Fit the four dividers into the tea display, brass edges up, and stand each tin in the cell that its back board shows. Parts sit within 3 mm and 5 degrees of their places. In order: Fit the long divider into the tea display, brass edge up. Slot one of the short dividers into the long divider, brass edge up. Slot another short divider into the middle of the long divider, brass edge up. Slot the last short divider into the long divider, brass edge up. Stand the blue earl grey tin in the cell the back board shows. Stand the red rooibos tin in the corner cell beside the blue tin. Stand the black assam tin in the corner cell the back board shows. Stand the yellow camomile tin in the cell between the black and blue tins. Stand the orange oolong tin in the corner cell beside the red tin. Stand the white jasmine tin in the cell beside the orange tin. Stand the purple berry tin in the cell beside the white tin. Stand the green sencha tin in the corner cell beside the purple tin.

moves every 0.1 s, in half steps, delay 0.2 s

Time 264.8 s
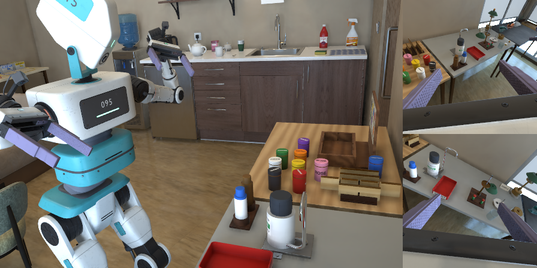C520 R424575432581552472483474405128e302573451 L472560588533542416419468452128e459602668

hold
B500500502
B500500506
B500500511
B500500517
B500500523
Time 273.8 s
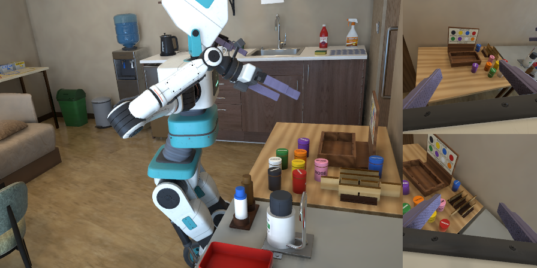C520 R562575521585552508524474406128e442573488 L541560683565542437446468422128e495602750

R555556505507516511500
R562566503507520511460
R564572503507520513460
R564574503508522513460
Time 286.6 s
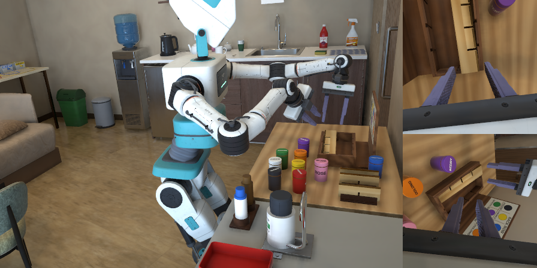C520 R602617580557564552552423537028e516594491 L635639628484598491406488532065e584587675

L496524513510502482500
L499526510510504482500
L501528504507504485500
L501528503504502493500
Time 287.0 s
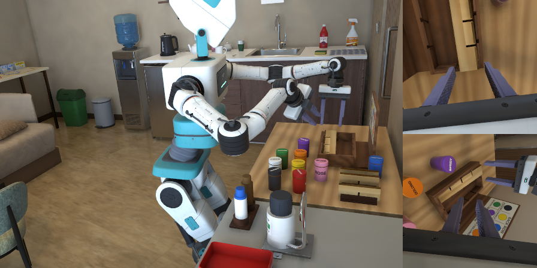C520 R602617580557564552552423537028e516594491 L634643630495600497406496533065e584591680

L502528501
L502528501
L500520500
L500510500
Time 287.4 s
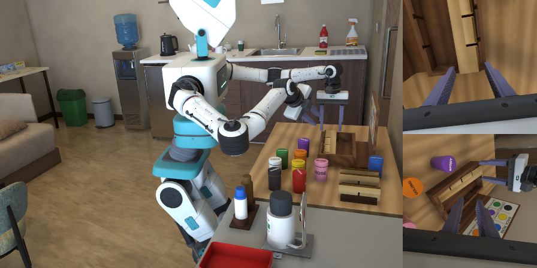C520 R602617580557564552552423537028e516594491 L635649630500600500406500535065e583594683

hold
L500502500500500500474
hold
hold
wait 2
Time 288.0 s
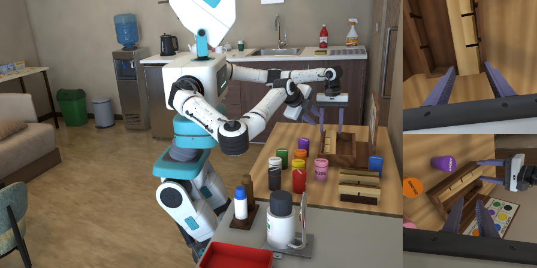C520 R602617580558564551552423537028e516594491 L635651630500600500406500535065e582595683

hold
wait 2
L505480497
L510456495497498503500
L508446488489492509500
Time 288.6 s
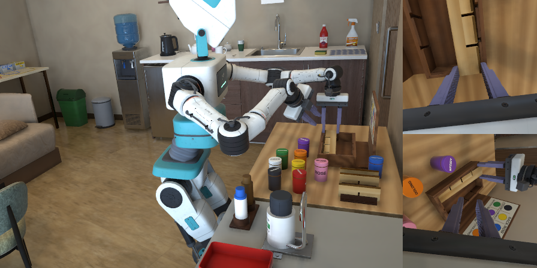C520 R602617580557564552552423537028e516594491 L635651630500600500406500535049e582595683

L501452484482484517500
L488456479481482521500
L473460473480482523500
L460470469480482525500
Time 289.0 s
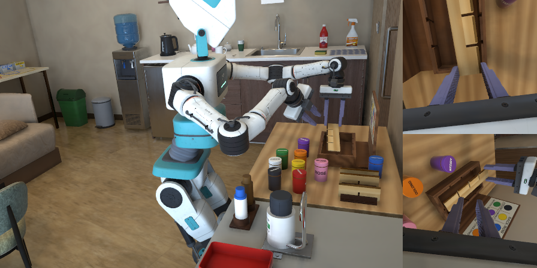C520 R602617580558564551552423537028e516594491 L636641628493599492404495529049e584590679

L453482471480480525500e500502521
L448492471481482528500e497502529
L446496473480482529500
L446500473482482530500
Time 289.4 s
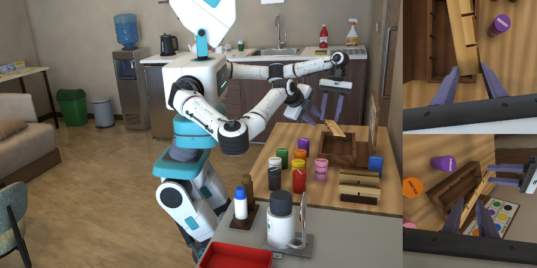C520 R602617580557564552552423537028e516594491 L628634622477594475403481516049e584589681

L448502473485484529500
L448504473485486529500
L450506478485486529500
L461506484488488524500
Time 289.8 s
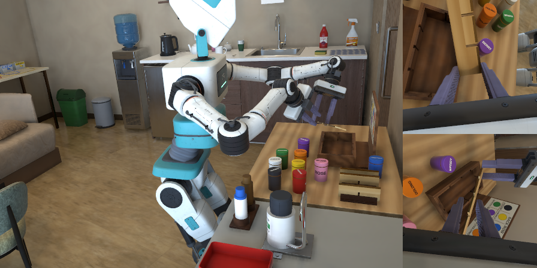C520 R602617580557564552552423537028e516594491 L616634616462583459408462507049e582595685

L473504487490492518500
L485502493
L496500499499500504500
hold
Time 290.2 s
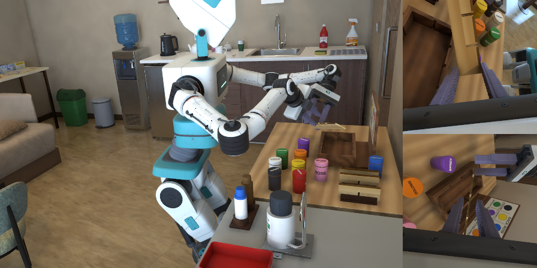C520 R602617580557564552552423537028e516594491 L607635611452571448416446504049e579602689

hold
R510512509
R521524519499500502500
R526528523
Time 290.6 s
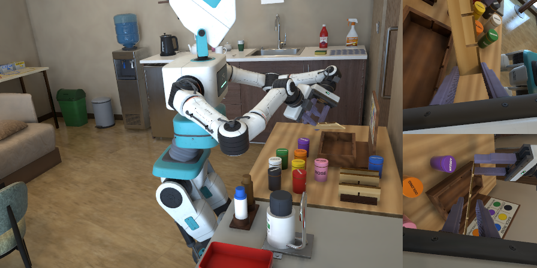C520 R602617580557564551552423537028e516594491 L607635611451570448417445504049e579602689

R524528522
R523526522
R519522519
R511514512
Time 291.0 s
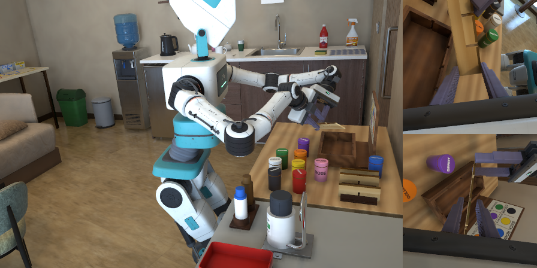C520 R607622585557564551553424537028e521597495 L607635611451570448417445504049e579602689

hold
R500500500
R500500500502500501472
hold
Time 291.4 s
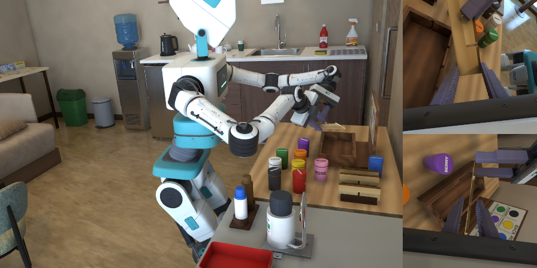C520 R610626587557564551553424537028e524598497 L607635611451570448417445504049e579602689

hold
hold
hold
hold
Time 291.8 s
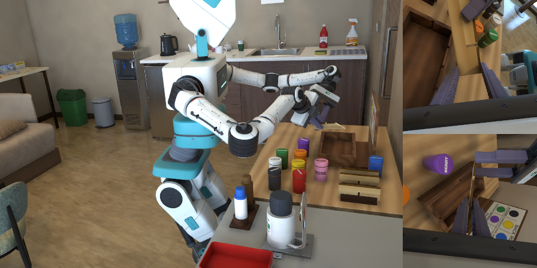C520 R610625587557564552553423536004e524599497 L607635611451570448417445504049e579602689

L500500500501500498500
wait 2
L500502500500500500515
hold
L500500500
hold
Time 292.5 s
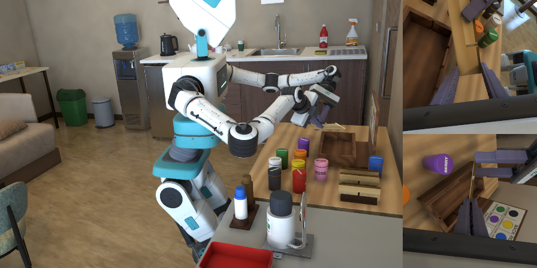C520 R610626587557564552553423536003e523599497 L607635611451570448417445504049e579602689

L506490506
L519474521
R504500501501502504500 L525462535504494495500
R511502505505506512500 L525460548510484488500
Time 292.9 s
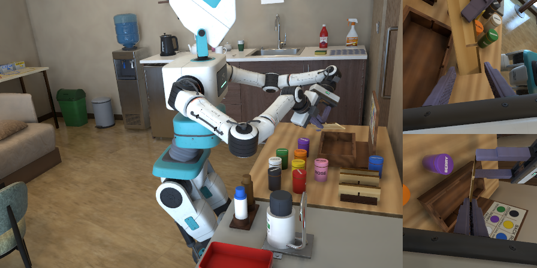C520 R610626587557564552553424537003e524599497 L607634612451570448417445504064e579602689

R517504512509512518500 L518464562513476485503
R521508515512514523500 L508468574512472483500
R522508515513516525500 L498472581512472483500
R524508516513518525500 L491478583512470483500
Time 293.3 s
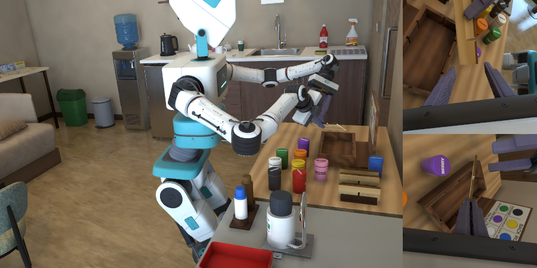C520 R613626588554567551561427531003e527598500 L612626622462576448413451491064e578597698

R524508516513518525500 L487482582511470485500
R524508516513518527500 L483484583509472484500
R525510514513518527500 L481484582509472484503
R524510516511518526500 L480486584507470483500
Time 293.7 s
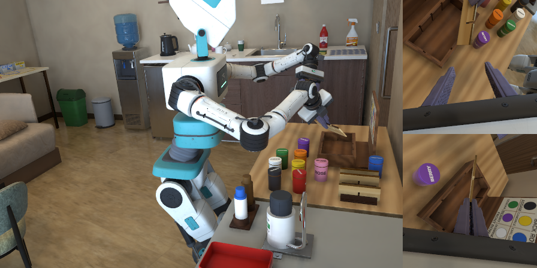C520 R618628592546572552577439515003e534598506 L611621640486585449412466467067e568594719

R525510514509518526500 L478488583505470483500
R523510513509518526500 L476488583505470483500
R523512513509520526500 L476488583505470483500
R523512513509520526500 L474490584504470480500
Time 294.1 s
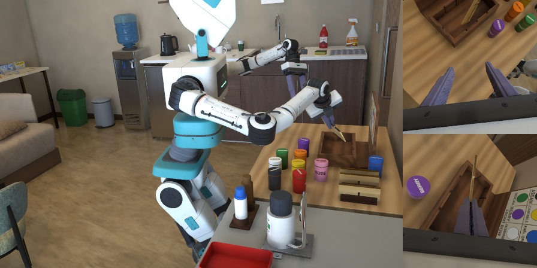C520 R623630596538576553590456499003e541597515 L606618659510588453419480445070e549587738

R522514515507520525500 L474490584502470480500
R521516513507522525500 L474490582502470482500
R520518510505522525500 L478490571501474484500
R518522510505520525500 L483492555500480487500
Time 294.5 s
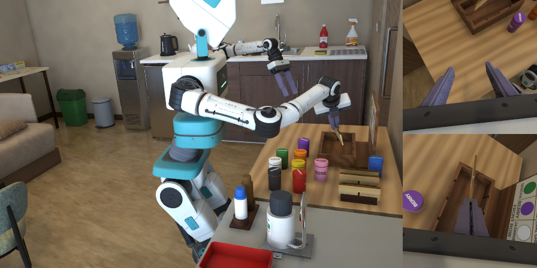C520 R628633599529580553596476483003e546595524 L600615677533586461432493427070e519566749

R512522508504516522500 L489496536500488492500
R507518504503514518500
R504510501501510509500 L499500502500500500500
hold
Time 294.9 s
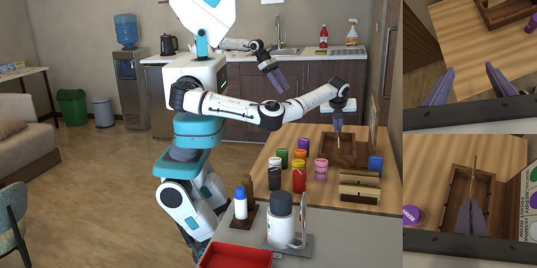C520 R632638601521583552595496468003e551593533 L596614690547582468444500417070e498555747

hold
R500500500
hold
R500504500
